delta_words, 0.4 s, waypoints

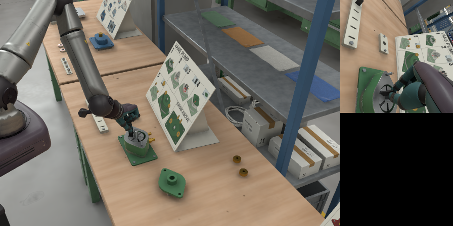R -142 830 1050, 33 94 4, 15 -9 98, 0, tips 15 37 125, 17 52 126, 6 44 68, -10 41 60, -22 40 55. Base. Camera 927, 0 59 81, 100 -1 0

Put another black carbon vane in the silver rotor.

R left 1 down 20 tipaway 0t501507498i500500499m500500500r500500500l500500500 B500500500
